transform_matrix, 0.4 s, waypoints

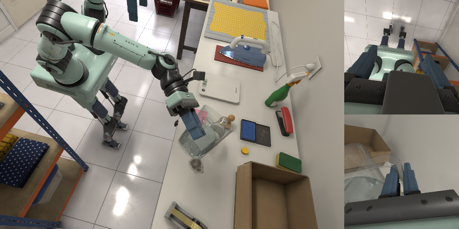R 587 -418 316, 64 -72 -25, -46 -63 63, 13. L 294 -48 406, 0 0 -100, 0 -100 0, 94. Camera 526 -671 769, -4 54 -84, 97 23 10
right matrix: 0.615 -0.459 0.641 0.587 0.288 -0.626 -0.725 -0.418 0.734 0.631 -0.253 0.316; gripper: 0.013
left matrix: 1.000 0.000 0.000 0.294 0.000 -1.000 0.000 -0.048 0.000 0.000 -1.000 0.406; gripper: 0.094

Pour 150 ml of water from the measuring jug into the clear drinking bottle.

right matrix: 0.624 -0.447 0.641 0.589 0.296 -0.624 -0.723 -0.415 0.723 0.641 -0.257 0.318; gripper: 0.000
left matrix: 1.000 0.000 0.000 0.294 0.000 -1.000 0.000 -0.047 0.000 0.000 -1.000 0.406
